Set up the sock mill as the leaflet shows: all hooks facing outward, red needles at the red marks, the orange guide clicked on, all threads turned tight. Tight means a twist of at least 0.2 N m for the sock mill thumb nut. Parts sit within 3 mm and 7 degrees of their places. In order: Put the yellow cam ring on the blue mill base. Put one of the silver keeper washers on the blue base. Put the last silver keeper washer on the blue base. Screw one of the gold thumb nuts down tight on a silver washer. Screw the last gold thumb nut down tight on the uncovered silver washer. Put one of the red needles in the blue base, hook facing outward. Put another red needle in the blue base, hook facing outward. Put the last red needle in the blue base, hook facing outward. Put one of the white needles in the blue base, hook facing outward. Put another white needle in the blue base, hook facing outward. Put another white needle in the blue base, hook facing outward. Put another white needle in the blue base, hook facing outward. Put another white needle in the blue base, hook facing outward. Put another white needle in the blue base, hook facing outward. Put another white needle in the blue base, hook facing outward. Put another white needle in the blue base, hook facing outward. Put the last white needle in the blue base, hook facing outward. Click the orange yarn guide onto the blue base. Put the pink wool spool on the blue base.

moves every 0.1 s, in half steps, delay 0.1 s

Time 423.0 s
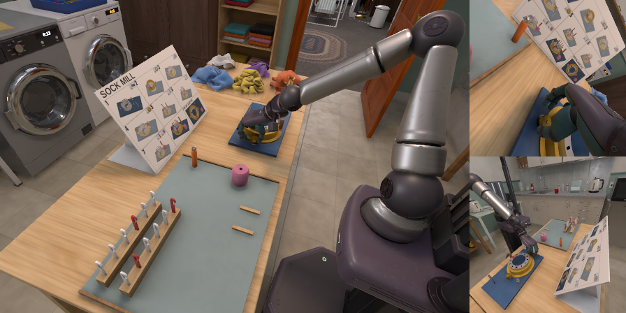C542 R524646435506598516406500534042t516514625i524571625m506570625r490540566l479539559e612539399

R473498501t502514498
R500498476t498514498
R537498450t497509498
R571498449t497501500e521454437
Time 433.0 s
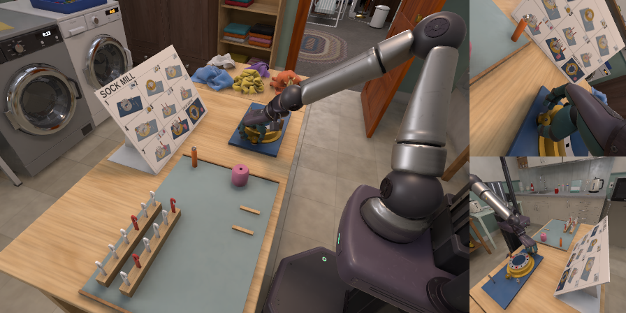C542 R525646435506598516406500534041t512515625i524571625m506570625r490540566l479539559e614539399

R467496499t504512499
R471498500t502516498
R496498473t501519498
R535498452t498516497
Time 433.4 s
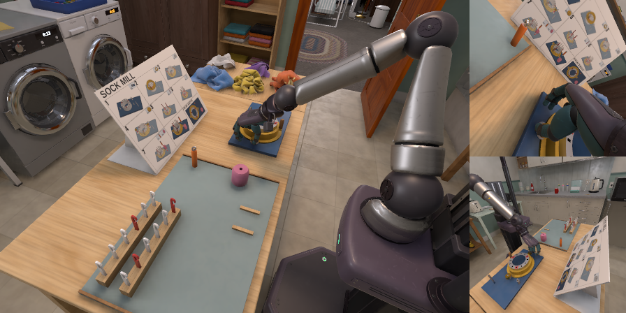C542 R520646434506599516406500534030t518526624i524571625m506570625r490540566l479539559e610539399

R573498450t498503499e525454439
R587498472t498495501
R560500497t498492502
R519500508
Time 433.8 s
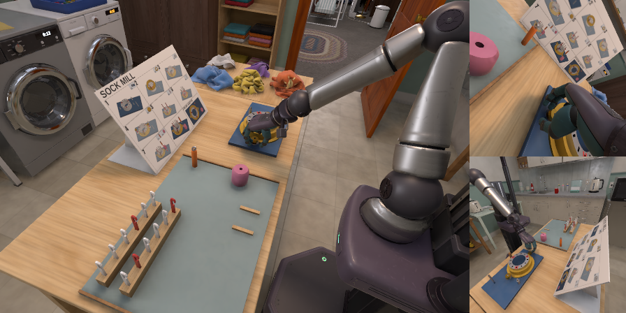C542 R532646428505598516406499533032t515526624i524571625m507574626r490540566l479539559e615533390

R495502518
R489502524t500499500
R492500529m499498500
R498498535
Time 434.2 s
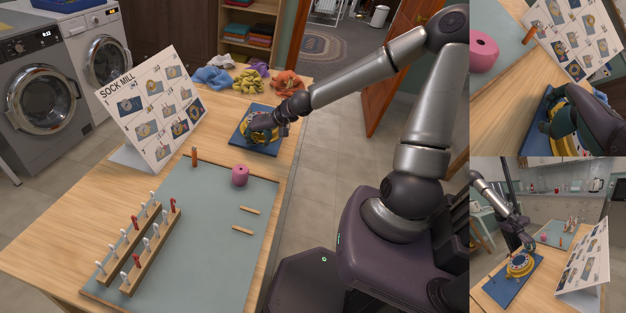C542 R530646429505599516405500532031t515523624i524571625m508567624r490540566l479539559e616535393

R504498544
R507498546m498503501
R503500541m497502501
R494502523500500500500m497498500
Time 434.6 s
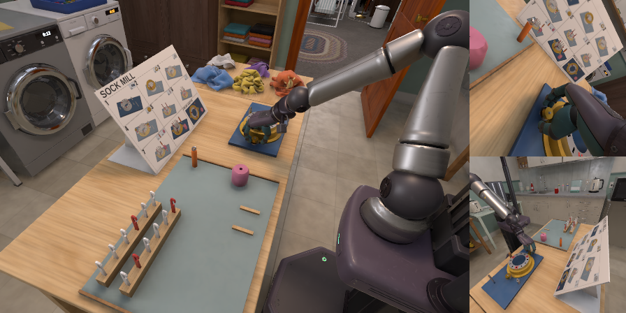C542 R531646436506599516406500533034t515523624i524572625m507573626r490540566l479539559e619539397

R488500504500488500500m498498500
R491498499500476500500m500499500
R498498499500466500500
R503498499502462501500
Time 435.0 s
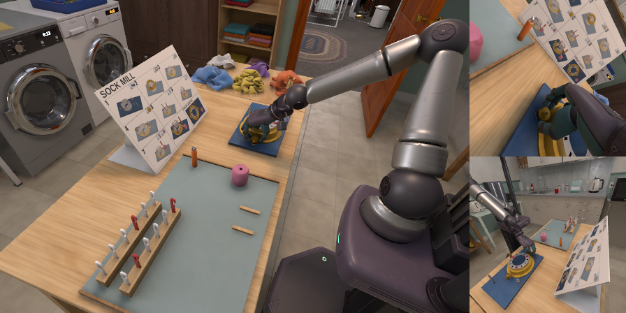C542 R529646436504599516403500522033t515523624i524571625m506571626r490540566l479539559e626546404

R503498499502460501500
R501498498500460500500
R501496498500460500500
R501498498500460500500e542594538
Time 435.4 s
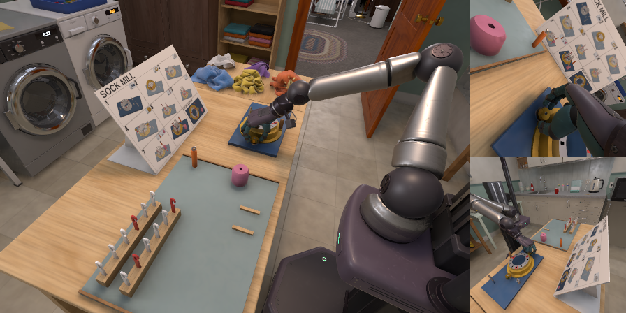C542 R529646436500598517400500498033t515523624i524571625m506571626r490540566l479539559e636562412

R501498498499460502500
R501500498499464502500
R501500498500474500500
hold
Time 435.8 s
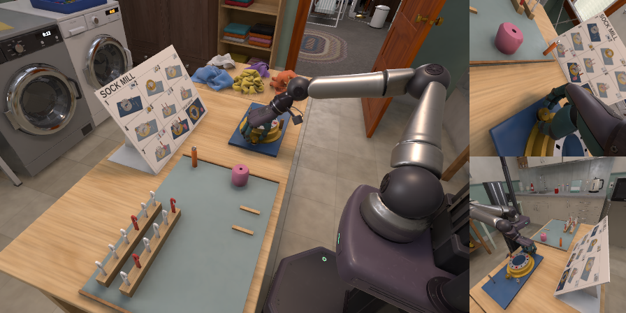C542 R529646436496599517403500477033t515523624i524571625m506571626r490540566l479539559e641575417

R499498497
hold
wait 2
Rt500505500i500495500m500494500
hold
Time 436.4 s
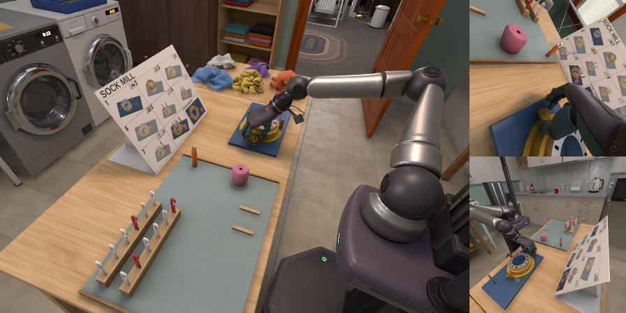C542 R529646436496599517403500475033t515523624i524571625m506570626r490540566l479539559e641576417

Ri500495500m500494500
Rt500499500i500495500m500494500
Rt500499500i500495500m500494500
Ri500495500m500499499
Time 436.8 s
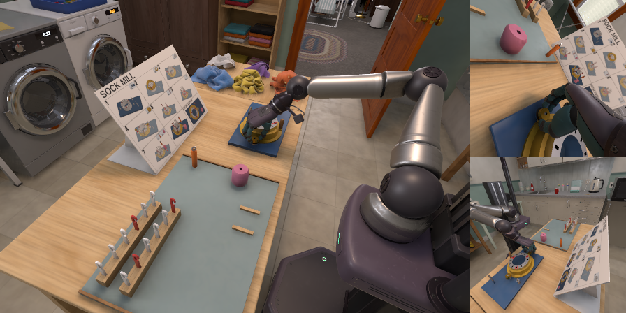C542 R529646436496599517403500475023t515525625i524564626m506563626r490540566l479539559e640576417

Rt500508499i499497499m500496498
Rt502521494i498493497m500491495r500500498l500501498
Rt503530490i498488495m499486494r500500497l501500497
Rt502523492i499489496m499488495l501501497
Rr500500497l501501497
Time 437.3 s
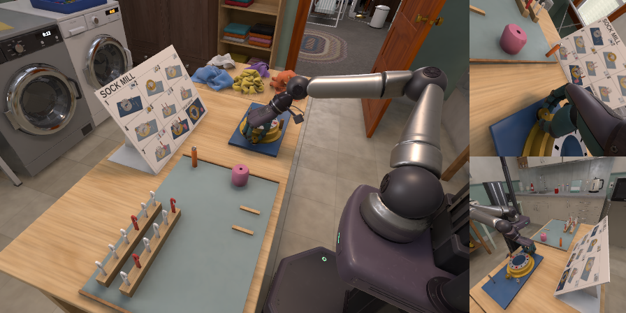C542 R529646436496599517403500475019t515528624i524563625m506562625r490540564l479539557e641576417

Rm500488495r500500497
R500498500500504500500l500500498
R500498500500512500500r500500497l500500498
R500498500500520500500
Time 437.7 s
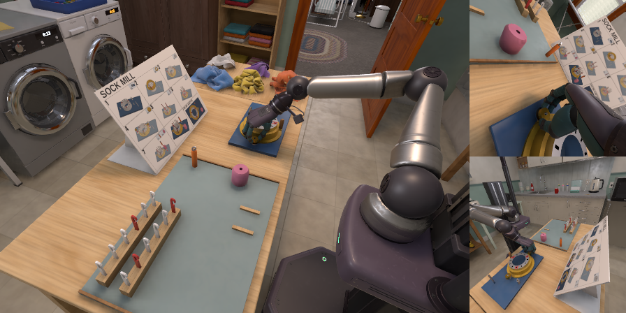C542 R529646436496599517403500477019t515528624i525562625m506562625r490540560l479540554e640575417

R498498499500526500500i497489497r500501497l500501498
R500498500502526501500t502524492i497488496m500487495l500501498
R500498500502526501500t504527491i497487496m499486494r500501498
R500498500500526500500t505530488i497486495m499484493l500501499
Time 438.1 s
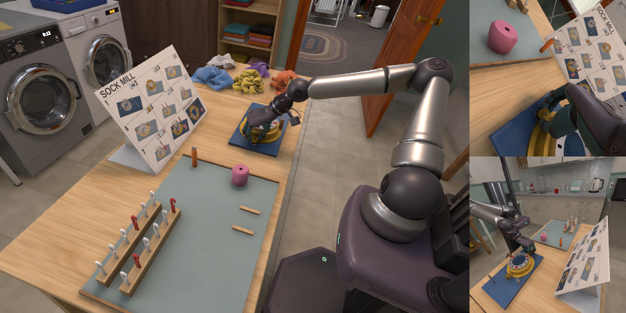C542 R529646436498598517400500492019t513528624i524562625m507562626r490541557l478541552e638566413

R500498500500528500500t506532487m499483492r499501499l500501499
R499498502500528500500r499501499e471442475
R501498503500528500500t508532487
R502498501500526500500
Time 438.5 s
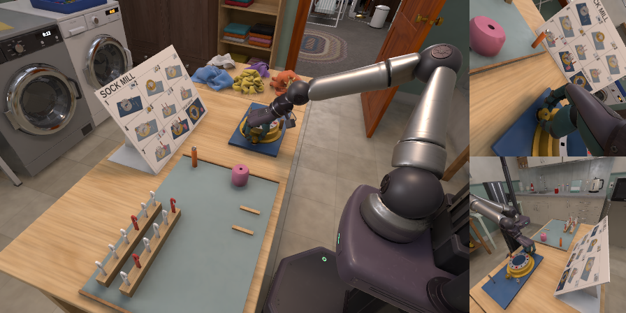C542 R529646436501599517400500506018t511528624i524561625m508562625r490542556l478542551e634559410

R502498501501526498500
R502498501501526498500t510532487m497483492r500501499
R502498501501528498500
R502498501500524500500t513532487i498486495
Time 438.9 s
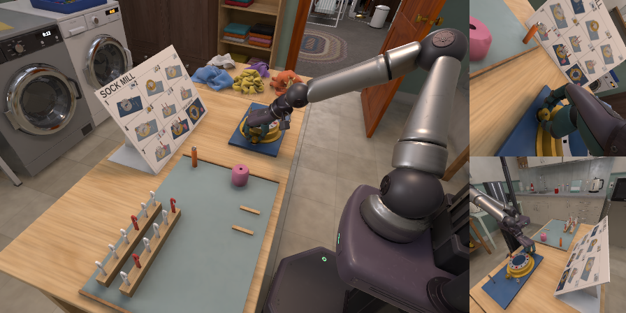C542 R529646436504599516403500523018t509529624i524561625m506561625r490543556l478542551e625546404

R502498501500520500500
R501496498500514500500i497485494m500486493
R501496498501510498500
R501498498501510498500
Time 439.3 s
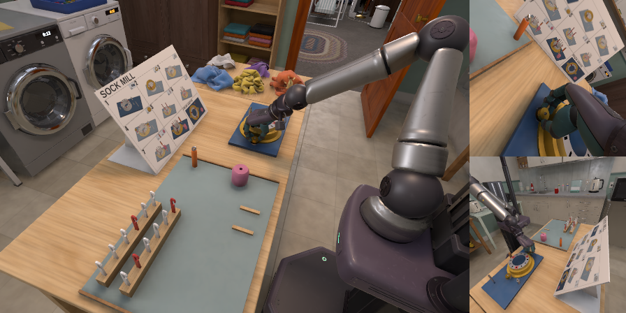C542 R529646437505599516405500532016t511529624i524562625m505559625r490543556l478542551e619540399

R501498498501510498500t514532487i497484494m500488494
hold
R501496498500506500500
hold
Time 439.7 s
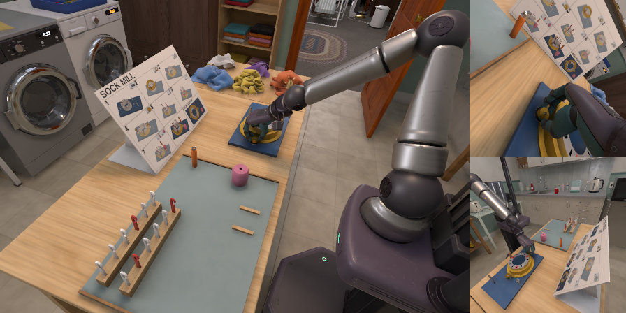C542 R529646437506599516407500536016t511530624i525562625m506559625r490543556l478542551e616538397

Rt515532486i495483493
hold
hold
R501498496500510500500e476484481
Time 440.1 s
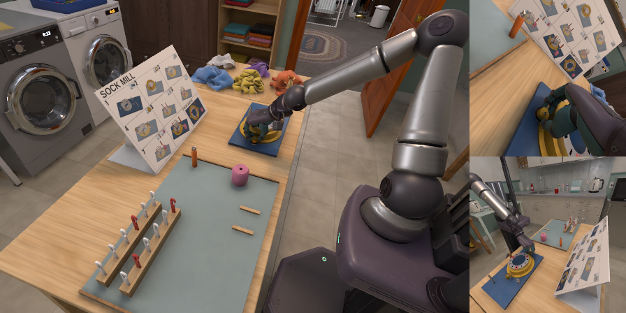C542 R529646437506599516407500537016t512530624i523563625m506557624r490543556l478542551e616538397

R499498494500518500500t514531487i498481493m500491496e458472469
R498496492500518500500
hold
R497498491500504500500
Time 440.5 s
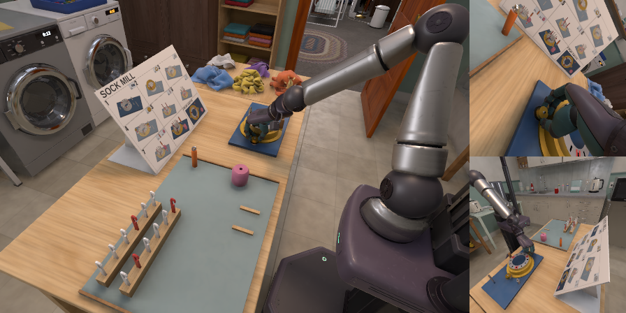C542 R529646438508599515410500544014t513531624i524564625m506556624r490543556l478542551e611534393

Ri496480492
hold
hold
R501498498500500500500
Rt515531486m500494497
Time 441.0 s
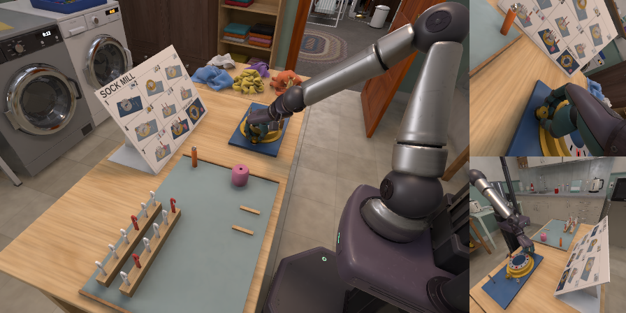C542 R529646438508598516410500545014t513531624i523564625m506556624r490543556l478542551e610534393

hold
hold
R501498498500500500500
hold
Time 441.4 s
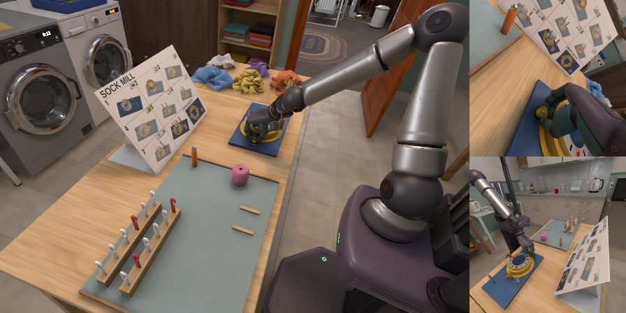C542 R529646438508598516410500544014t514531623i523564625m506555623r490543556l478542551e611535393

hold
hold
Ri497478491m499495498
Rt507516495i499489496m500498499
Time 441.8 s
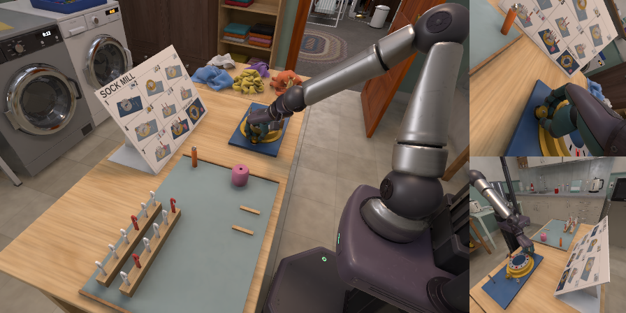C542 R530646438507598516410500544014t515531623i523564625m506555623r490543556l478542551e611535394

Rt499500500i500499500m500501500
Rt500498500i500502500m500503500
Rt500496500i499504500m500505500
Rt502492500i499508500m500513501r500499502l500499501
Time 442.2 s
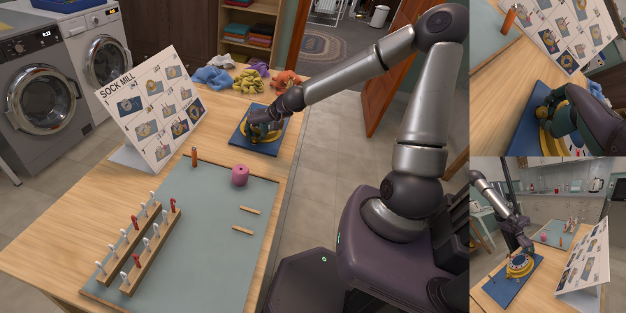C542 R529646438507599515410500544019t513528624i523567625m506557623r490543556l478542551e611535394

Ri500508500m501515502r500497503l501497503
Ri501502500r500498506l500499504
Rt500499501m500504501r500499504l500499503
Rr500500503l500499506
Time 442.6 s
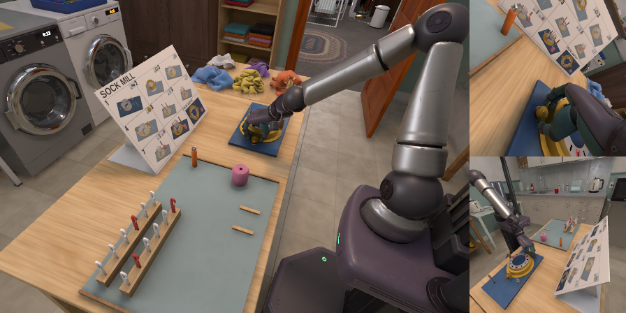C542 R529646438508598516410500544035t515522624i524572625m507571625r490540561l478540554e611535393

Rr500500502
Rt500501500r500500502
Rr500500502
Rr500500502l501500501
Rr500500502
Rr500500502
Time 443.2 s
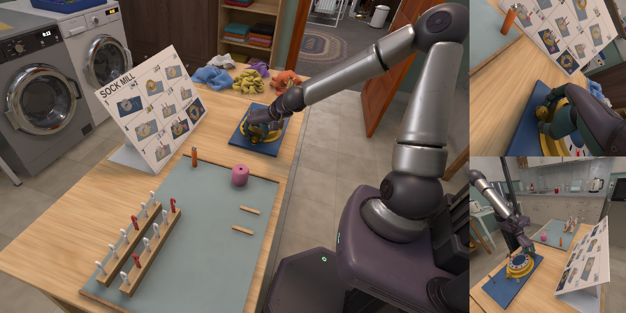C542 R529646438508598516410500544033t515523624i524571625m506571625r490540565l479539560e611535393

hold
R501498498
R501490498e498490499
R501474498e498474499
R501456498e500458500
R501440498e506448499
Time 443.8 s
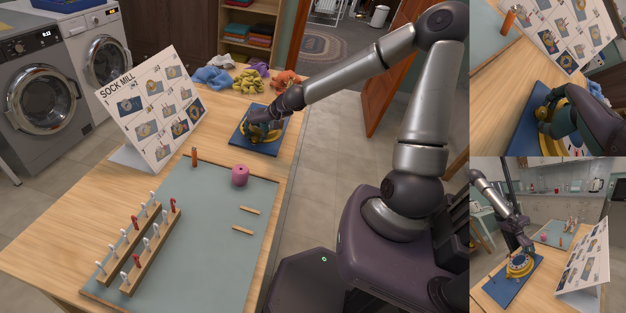C542 R529644438508598516410500544033t515523624i524571625m506571625r490540566l479539560e611531393

R501434498e510446500
R500436500e508446498
R500444500e503448499
R501448498e500450500
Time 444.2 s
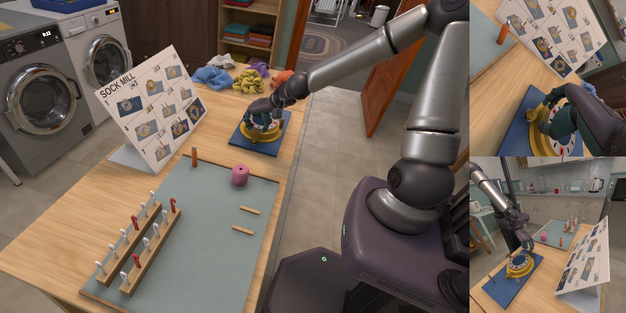C542 R529633438508598516410500544033t515523624i524571625m506571625r490540566l479539560e612522393

R501452498e497450501
R503460499e492450502
R503476499e489464502
R501490498e492482502
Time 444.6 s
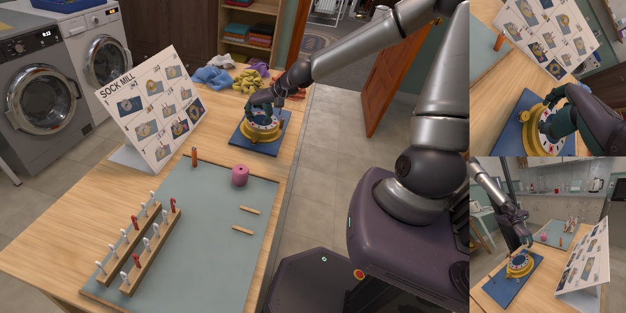C542 R529625438508598516410500544033t515523624i524571625m506571625r490540566l479539560e611513393

Re497496501
hold
hold
R502498497500484500500
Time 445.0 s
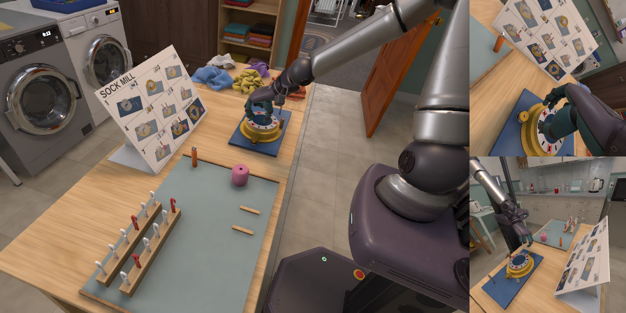C542 R529625438508598515410500544033t515523624i524571625m506571625r490540566l479539560e610513393

R501498496500468500500
R501498496500458500500
R501498496500454500500
R501496496502454501500
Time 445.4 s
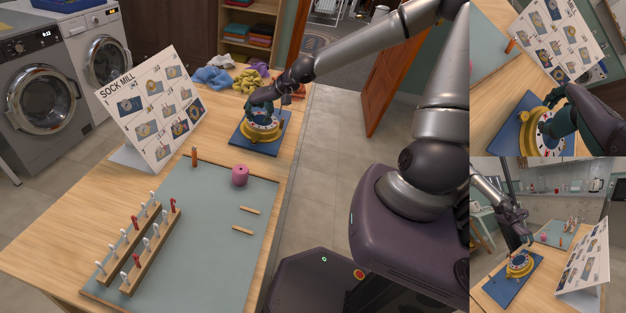C542 R529625437505598517403501524033t515523624i524571625m506571625r490540566l479539560e624523403

R501496496501452503500
R501496496501452503500e575616556
R501498496500452500500
R501498496500452500500
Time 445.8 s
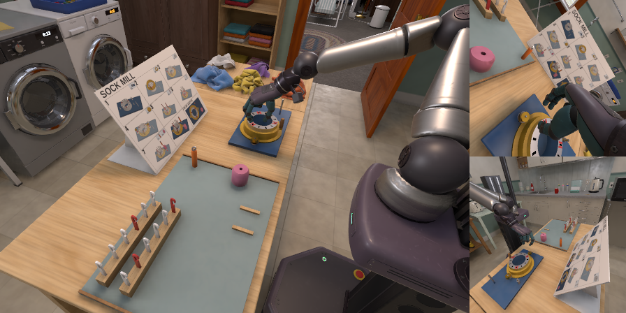C542 R529624437499598518400500496033t515523624i524571625m506571625r490540566l479539560e637542412

R501498496500456500500
R501498496500468500500
hold
hold
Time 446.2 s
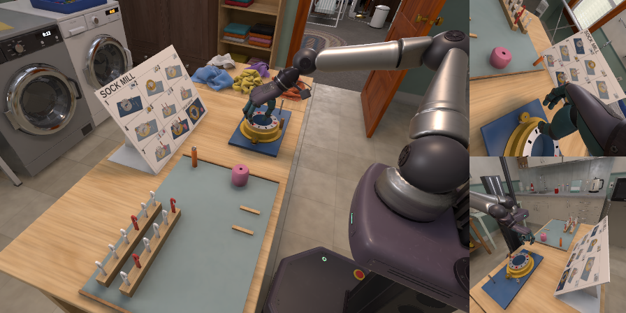C542 R529624436496598517403500475033t515523624i524571625m506571625r490540566l479539560e640553417

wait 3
R501500498
R501508498e502514501
R499524497e502530501
R499542497e502546501
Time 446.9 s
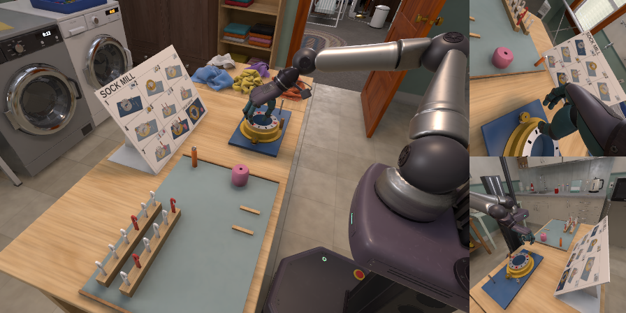C542 R529625436496598517403500475033t515523624i524571625m506571625r490540566l479539560e640555417

R499556497e499554502
R501562498e499558502
R501562498e499558502
R501558498e500556500
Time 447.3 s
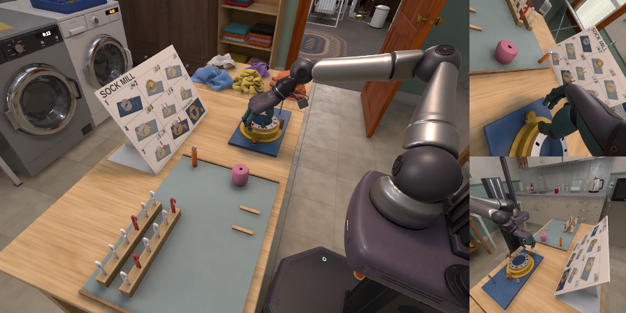C542 R529635436496598517403500475033t515523624i524571625m506571625r490540566l479539560e640565417

R501554498e500556500
R501548498e501554498
R501534498e502544497
hold
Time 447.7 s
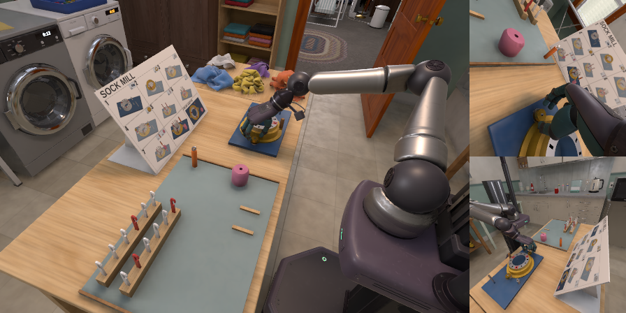C542 R529645436496598517403500475033t515523624i524571625m506571625r490540566l479539560e640574417

hold
hold
hold
Rt500504500i500496500m500497500
Rt500505500i500495500m500495500
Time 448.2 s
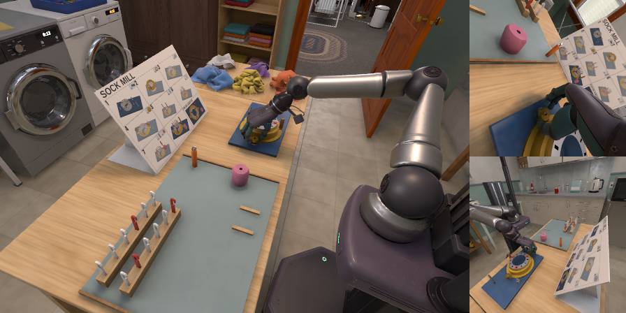C542 R529646436496598517403500475033t515523624i524571625m506571625r490540566l479539560e640575417

Rt500505500i500495500
Rt500505500i500495500m500495500
Rt500500499i500495500m500495500
Rt500499500i500495500m500495500
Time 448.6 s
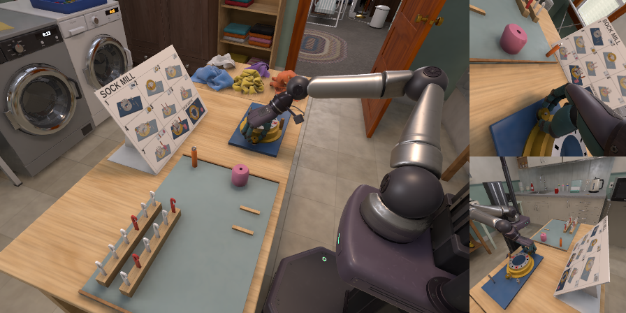C542 R529646436496598517403500475023t515527625i524565626m506565625r490540566l479539560e641575417

Rt500502500i500499500m501500500
Rt501513497i499495498m500497498r500500499l500500499
Rt502526492i498490496m499492496r500500497l500500497
Rt504534486i497484494m499486493l501500497
Rr500500497
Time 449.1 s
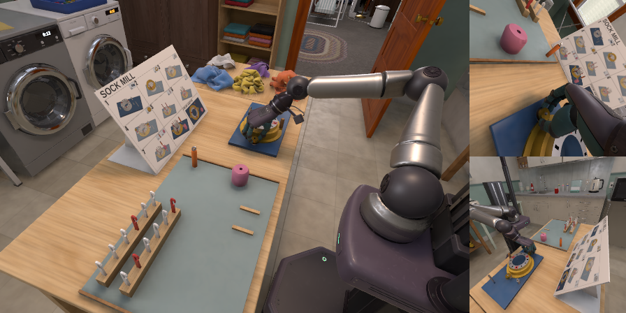C542 R529646436496598517403500475019t515529624i524563625m506563625r490540563l479539558e641576417

Ri497484494m500486494r500500497l501501497
Rt503531487
R497498498500508500500r500500497
R497500498500516500500r500501497l500500498
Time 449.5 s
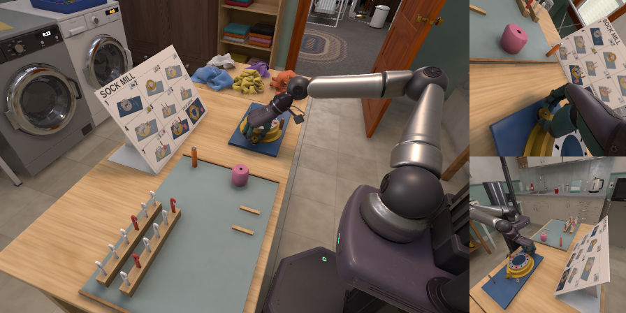C542 R529646436496598517403500476019t515529624i524563625m507563625r490540560l479540555e640575417

R497500498500522500500
R498498499502524501500r500501497l500500498
R498498499502526501500
R497498501500526500500
